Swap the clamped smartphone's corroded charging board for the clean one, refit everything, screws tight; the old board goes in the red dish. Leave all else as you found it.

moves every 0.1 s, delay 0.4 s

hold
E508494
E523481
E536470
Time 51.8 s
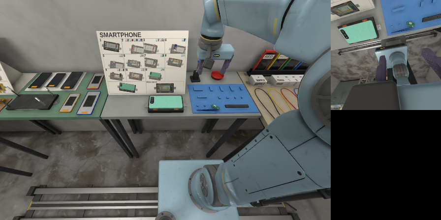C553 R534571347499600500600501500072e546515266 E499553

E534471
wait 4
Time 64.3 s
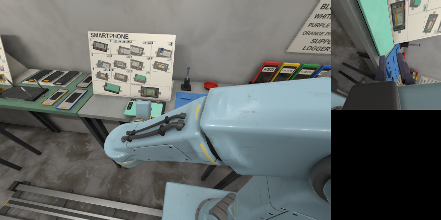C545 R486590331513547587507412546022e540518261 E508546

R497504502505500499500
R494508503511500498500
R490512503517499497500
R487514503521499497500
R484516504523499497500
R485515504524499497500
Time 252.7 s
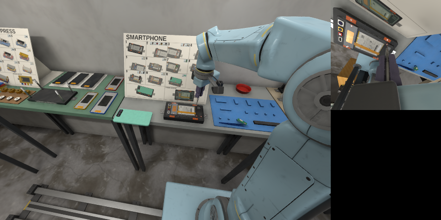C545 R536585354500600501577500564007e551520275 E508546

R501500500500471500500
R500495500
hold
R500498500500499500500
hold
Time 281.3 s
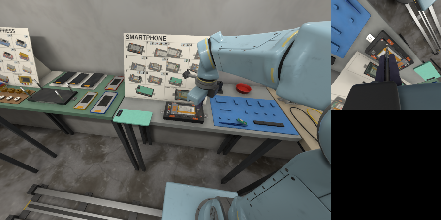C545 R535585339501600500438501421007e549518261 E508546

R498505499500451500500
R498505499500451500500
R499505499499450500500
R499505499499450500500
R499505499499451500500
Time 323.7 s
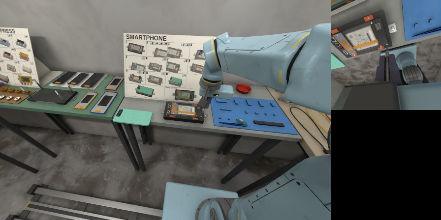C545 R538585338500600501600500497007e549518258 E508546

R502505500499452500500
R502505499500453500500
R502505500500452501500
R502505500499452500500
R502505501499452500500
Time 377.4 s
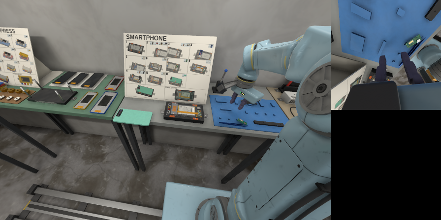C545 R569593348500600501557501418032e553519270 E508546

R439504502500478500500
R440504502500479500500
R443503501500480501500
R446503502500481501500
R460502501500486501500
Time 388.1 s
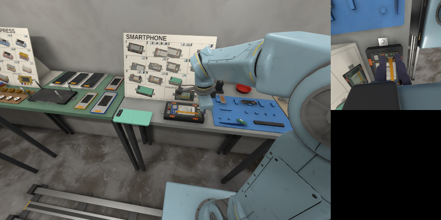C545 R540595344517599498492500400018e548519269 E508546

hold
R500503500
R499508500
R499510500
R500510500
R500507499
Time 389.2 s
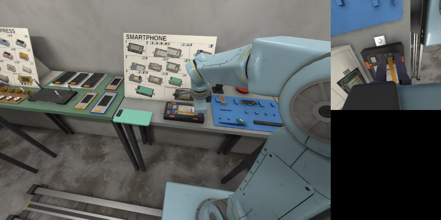C545 R538600344517598498486500401018e547519272 E508546

hold
hold
hold
hold
hold
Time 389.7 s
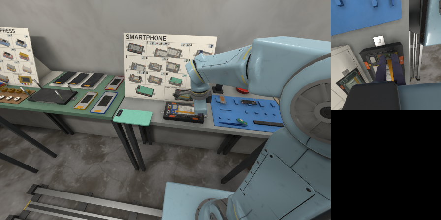C545 R538600344517598498486500401011e547519272 E508546

R502494501
R507487500
R523483499
R540487499
R553494501
R559499502
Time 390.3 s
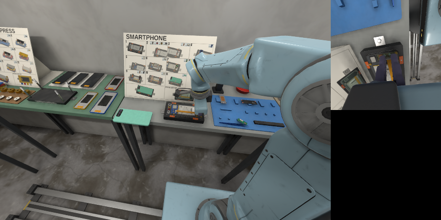C545 R540597344517598498486500401011e548519270 E508546

R561502503
R560502504
R558506504
R550510503499500500500
R532516502
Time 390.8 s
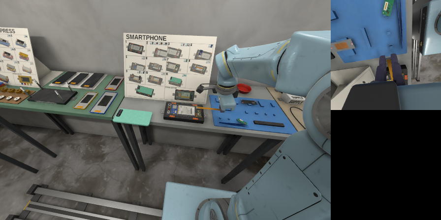C545 R567594344517599498486500401011e552519268 E508546

R514519501
R503513500
hold
hold
hold
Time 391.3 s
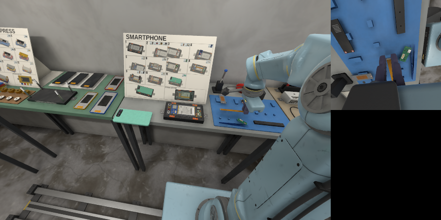C545 R589601345517599497486499401011e556520276 E508546

R500506500
R500511500500500499510
R500509500500500499506
hold
hold
hold
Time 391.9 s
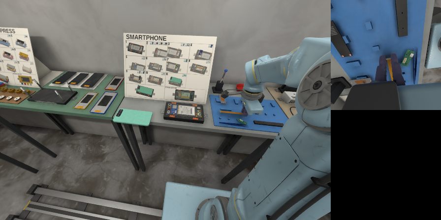C545 R589603345517598497486500401011e556520276 E508546

hold
R498490501
R494479502500498501500
R485473501500490502500
R475474500499481504500
R467482499498474506500
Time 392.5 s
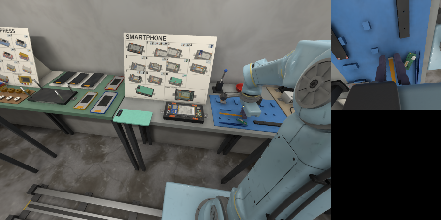C545 R589605345518598497486500401017e556520277 E508546

R464492498498469507500
R463496497498466507500
R462496497498466506497
R462499499498466506500
R463501500498466505500
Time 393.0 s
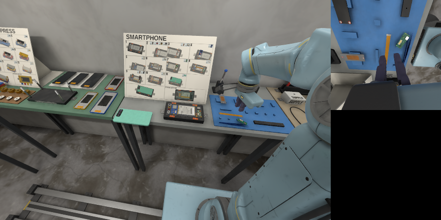C545 R577593346511599500518498402017e554519270 E508546

R463504501498465503500
R463507502499465501500
R466508503500467500500
R468508504500470500500
R475506503500476500500
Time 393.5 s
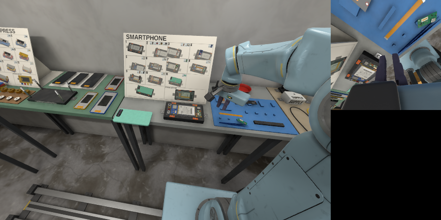C545 R554593345500600500579500439014e551518267 E508546

R483504502500484500500
R492502501500492501500
hold
R500500500500500500500
hold
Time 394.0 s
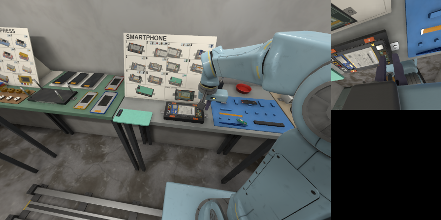C545 R539596346501600500599499484014e549519270 E508546

R500501500
R501504500
R501508500
R501510500
R500509500
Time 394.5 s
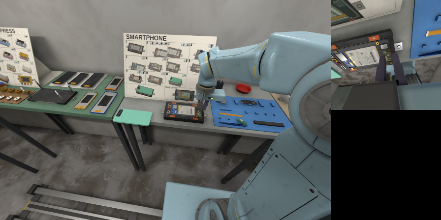C545 R538597347500600500599500486014e549519270 E508546

R501505500
hold
R501501500
R501501500500500500486
hold
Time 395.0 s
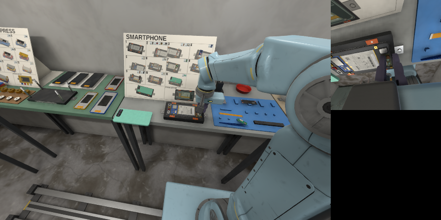C545 R539600347500600500599500486014e549519272 E508546

hold
hold
hold
hold
hold
hold
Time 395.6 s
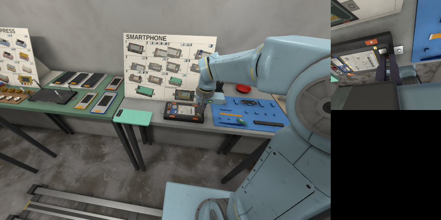C545 R539600347500600500599500486007e549519272 E508546

R500492500
R503483500
R517480499
R534482499
R548489499
R555496500
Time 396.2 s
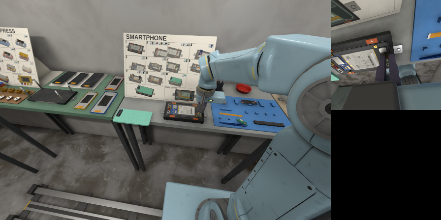C545 R539598347500600500599500486006e549519271 E508546

R558499500
R558499501
R558499506
R556499513
R552500524
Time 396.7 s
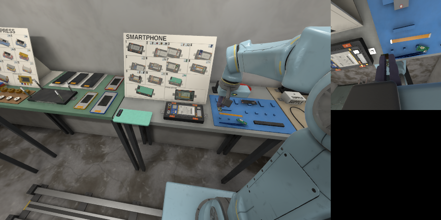C545 R565592346500600500599500486006e553519269 E508546

R545500534
R537500543
R529500549
R522500554
R516501555
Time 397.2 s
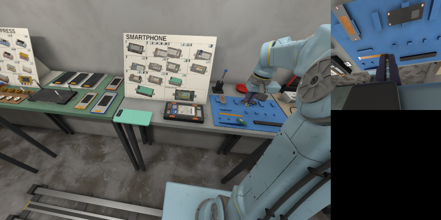C545 R592591354500600500599500486006e559521279 E508546

R513505554
R511510547
R506514529
R502517513
R499511503
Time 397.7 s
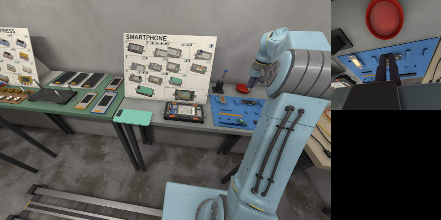C545 R607592384500600500599500486006e571538311 E508546

R499505501
hold
hold
R501508502
R502515504
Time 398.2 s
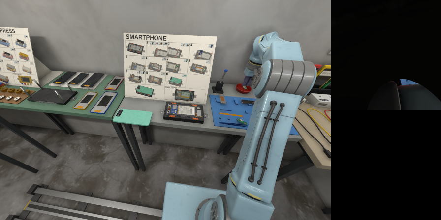C545 R609598392500600500599500486006e574544319 E508546

R502518505
R502513503500500500510
R501508502500500500507
hold
hold
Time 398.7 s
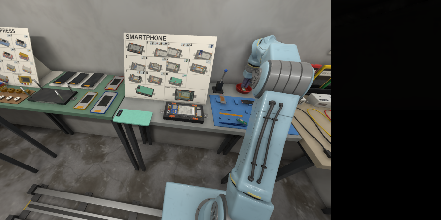C545 R609603394500600500599500486006e575546320 E508546

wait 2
R499492501
R497481499499502500500
R496470494500509500500
R500503501499500500500
hold
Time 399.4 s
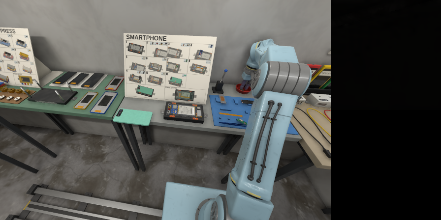C545 R610604395500600501599500486014e575546321 E508546

hold
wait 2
R500501498
R499501495
R499501492
R499499493
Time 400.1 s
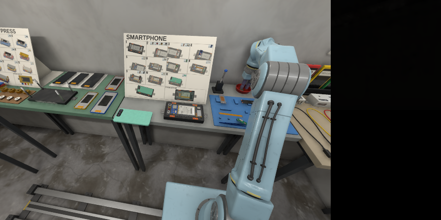C545 R609603394500600499599500486014e575546321 E508546

hold
hold
hold
hold
R499491497501500500500
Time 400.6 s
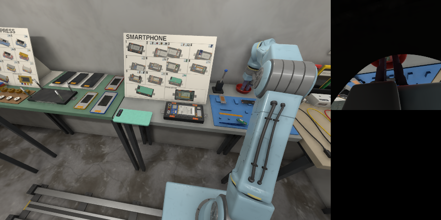C545 R609603391500600499599500486014e574544318 E508546

R498482492501502500500
R493475478501509500500
R489476466500517500500
R487482461499525501500
R487494465497531502500
R488501468497533502500
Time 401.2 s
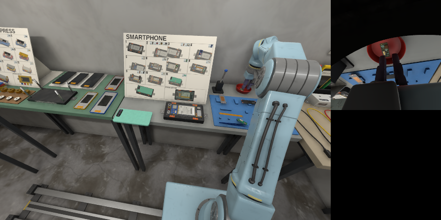C545 R609599389500600500599500485014e573542316 E508546

R488504470497534502500
R489505471497534502500
R489505472497533502500
R489505471497533502500
R488505471497534502500
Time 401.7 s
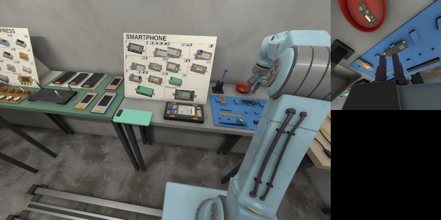C545 R602593370497600498580501440014e565530300 E508546

R488505471497534502500
R489505472497534502500
R489505472497534502500
R489504472497533502500
R489504473497532502500
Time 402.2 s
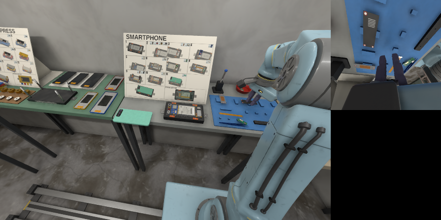C545 R596596354491600497527499404014e559524288 E508546

R490504475498529502500
R492503481498523502500
R495502487498516501500
R498501494499508500500
hold
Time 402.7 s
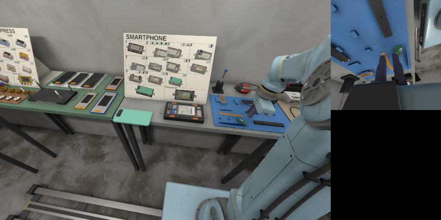C545 R589598339486599499465494407014e556520274 E508546

R500500500
hold
R500501500
R499505500500500501500
R498510500499500502500
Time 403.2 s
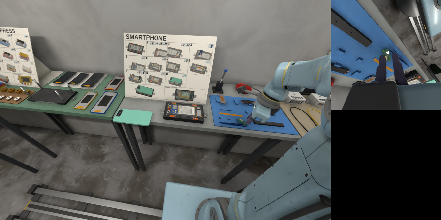C545 R587599333484599501442492419014e556519268 E508546

R497511500
R497510500
R498506499
hold
hold
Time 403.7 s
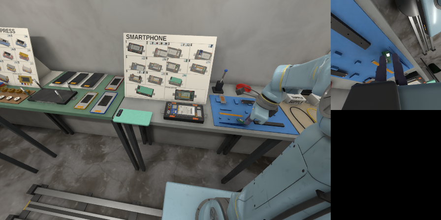C545 R586603333483598500442490419014e556519270 E508546

R500501499500500500487
hold
hold
hold
hold
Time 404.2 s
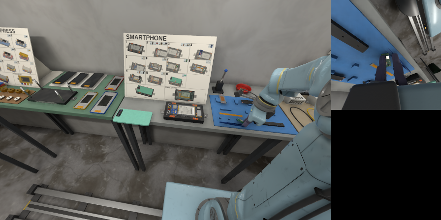C545 R586604333483598500442490419013e556519270 E508546

hold
R500490500
R499480501500498500500
R493475504501489498500
R487477507501480497500
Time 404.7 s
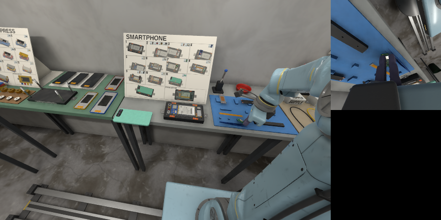C545 R586604333483598500442490419006e556519270 E508546

R482485509502472497500
R479495510503468496500
R478500511503466496500
R478501511503466496500
R479501511503466496500
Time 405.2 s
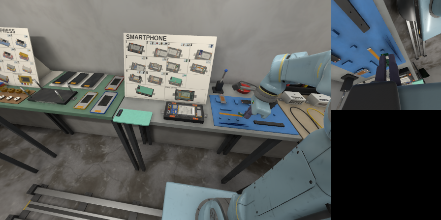C545 R581593335486599498466493406006e555518266 E508546

R478501511503466496500
R476501511503466496500
R474500509502466497500
R471500507502467499500
R469501506501467500500
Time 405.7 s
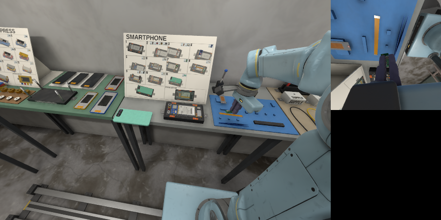C545 R570593340495600498524499403006e553518266 E508546

R467501505500466500500
R467500504500466500500
R467501503500467500500
R470503503500470500500
R480510503500480501500
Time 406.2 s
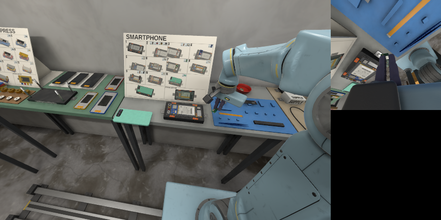C545 R554594345500600500578500437006e551518267 E508546

R489516501500490501500
R496511500500496500500
R499503500
hold
hold
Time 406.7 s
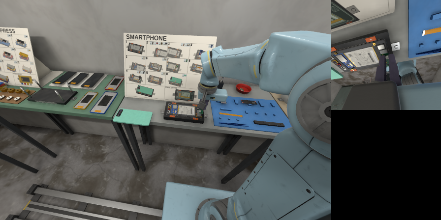C545 R539598346499600500599501485006e548519271 E508546

hold
hold
R501500500
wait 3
R500501500503499500500
R499502500506499500500
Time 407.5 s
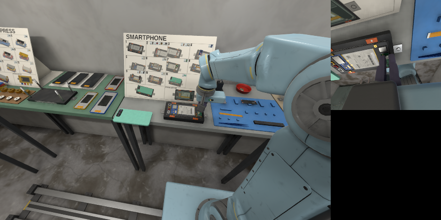C545 R539599347500600500599500485006e548519271 E508546

R499502500505500500500
R500501500
R501501500
R500501500
R500501500
R500501500
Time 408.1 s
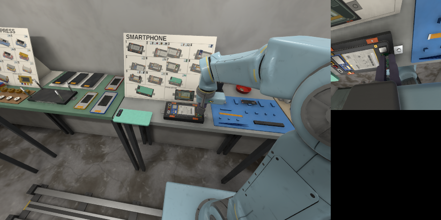C545 R539599347500600506599501486006e549519268 E508546

R500502500
hold
R500502500
R500503500
hold
R500502500
hold
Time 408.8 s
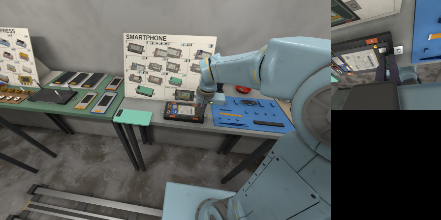C545 R539600346500600506599501486006e548519269 E508546

hold
R500502500500500500510
R500502500500500500507
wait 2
R500500501
R500497501
R501496501
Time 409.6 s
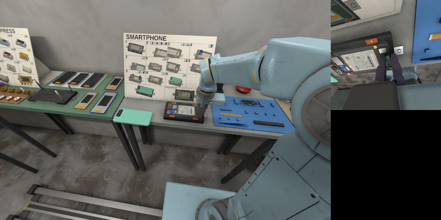C545 R539600346499600506599501486014e548519269 E508546

R504497500
R505501500
R503505499
R500506500
R500504500
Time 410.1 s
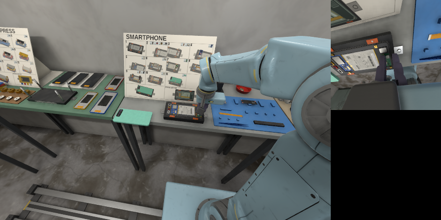C545 R539599347500600506599501486014e549519268 E508546

hold
hold
R500505500
R500506500
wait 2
R500496500
R502486500499502500500
R513480499499512500500
R525483498499523500500
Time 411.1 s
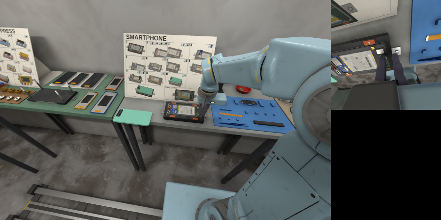C545 R541600347499600506599501486014e549519269 E508546

R533489498498530501500
R534495498498532501500
R536498498498534500500
R536499498498534499505
R536503500500533498500
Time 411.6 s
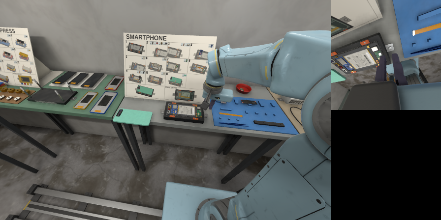C545 R548593346500600504593501463014e550518266 E508546

R536507500501533496500
R537510500501533494500
R536513501502533493500
R534513502502532493500
R532512501502529493500
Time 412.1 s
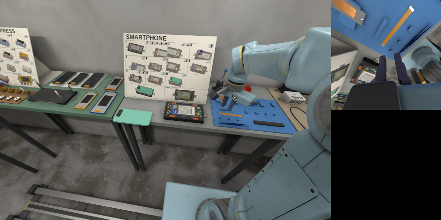C545 R566592345502600501558500418019e552519268 E508546

R525509501501522494500
R516505500501515497500
R508503501501508498500
R503501500
hold
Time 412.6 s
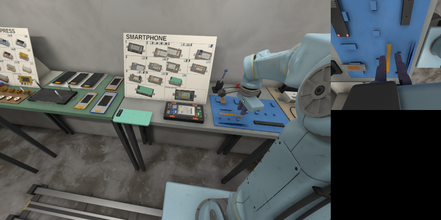C545 R586599346515599499496499400019e554520275 E508546

hold
R499505498500502500500
R499510497500503500500
R499512497500503500500
R500511498
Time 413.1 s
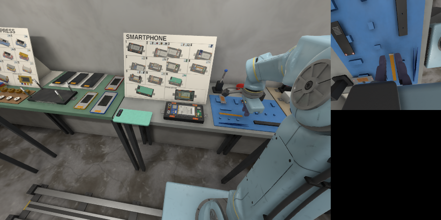C545 R589600346517598498486500401019e554520276 E508546

R500507498500501500500
hold
hold
R500501499500500500491
R500501499500500500491
